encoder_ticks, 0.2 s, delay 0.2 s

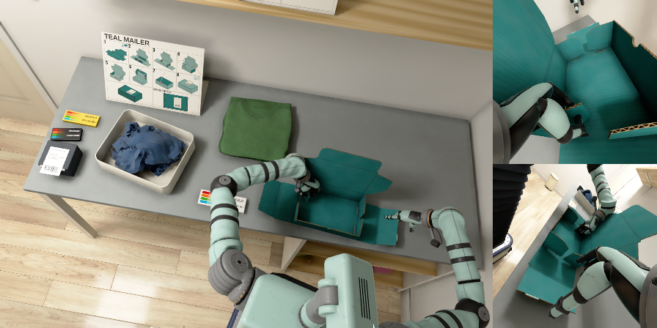R joints 53 61 -40 86 130 -85 -34, 518 -244 117, 1 3 -100, 11 99 3, 61, tips 13 -11 103, 13 89 104, 5 37 63. L joints 67 44 -68 78 114 -64 6, 519 93 31, -34 -4 -94, -55 82 16, 0, tips 14 -28 91, 17 -39 89, 5 -38 54. Torso joints 245. Base. Camera -124 168 1496, 41 13 -90, 39 -92 5
2650,2741,1591,3023,3526,1081,1658,61,13,-11,103,13,89,104,5,37,63,2813,2546,1272,2932,3348,1325,2111,0,14,-28,91,17,-39,89,5,-38,54,245,0,0,2048

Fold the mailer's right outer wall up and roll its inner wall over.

2707,2703,1571,2769,3603,872,1461,61,13,-11,103,13,90,103,6,37,62,2811,2543,1270,2927,3348,1325,2107,0,19,-47,80,20,-27,80,5,-39,54,244,0,0,2048
